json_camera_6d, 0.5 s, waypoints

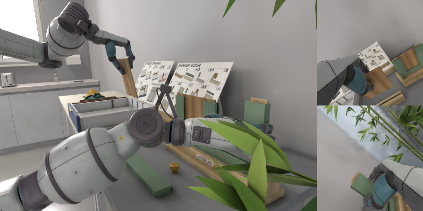R 226 53 506, 88 0 48, 47 16 -87, 50, tips 21 21 153, 29 92 155, 5 92 155. L -132 -144 835, 26 91 32, -84 38 -39, 1, tips 21 -47 153, 30 -67 155, 5 -68 154. Base. Camera 342, -4 -98 -21
{"right": {"position": [0.226, 0.053, 0.506], "rotation": [0.077, -0.987, -0.144, 0.471, 0.163, -0.867], "gripper": 0.050, "thumb": [0.021, 0.021, 0.153], "index": [0.029, 0.092, 0.155], "middle": [0.005, 0.092, 0.155]}, "left": {"position": [-0.132, -0.144, 0.835], "rotation": [0.474, 0.164, -0.865, -0.840, 0.378, -0.389], "gripper": 0.001, "thumb": [0.021, -0.047, 0.153], "index": [0.030, -0.067, 0.155], "middle": [0.005, -0.068, 0.154]}, "base": [0.000, 0.000, 0.000]}

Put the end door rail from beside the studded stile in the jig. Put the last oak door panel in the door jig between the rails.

{"right": {"position": [0.227, 0.058, 0.506], "rotation": [0.077, -0.987, -0.144, 0.471, 0.163, -0.867], "gripper": 0.035, "thumb": [0.021, 0.037, 0.150], "index": [0.029, 0.082, 0.153], "middle": [0.006, 0.085, 0.154]}, "left": {"position": [-0.132, -0.144, 0.835], "rotation": [0.475, 0.164, -0.865, -0.840, 0.377, -0.390], "gripper": 0.000, "thumb": [0.023, -0.062, 0.148], "index": [0.030, -0.056, 0.151], "middle": [0.006, -0.064, 0.153]}, "base": [0.000, 0.000, 0.000]}
